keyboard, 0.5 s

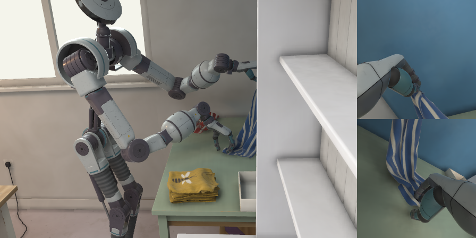R 191 881 1847, 0 100 0, 91 0 -42, 38, tips 21 29 154, 30 87 155, 6 87 155. L 427 535 1931, 58 81 3, -81 58 -4, 0, tips 18 -49 153, 29 -63 155, 6 -65 154. Base. Camera 1685, -2 35 94, 100 7 0

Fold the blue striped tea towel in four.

R> f4
